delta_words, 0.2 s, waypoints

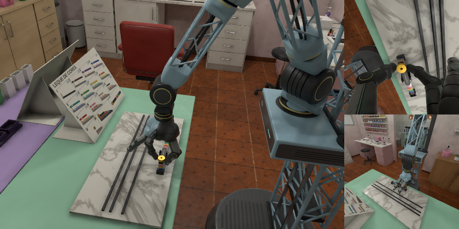R -4 688 742, -1 100 -1, -88 0 48, 24, tips 0 -25 176, 30 117 163, 0 22 178, -30 117 164. Camera 778, 3 56 83, 100 -5 0

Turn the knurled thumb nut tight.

R right 0 ccw 28 open 5t500497500i500500500m500501500r500500500
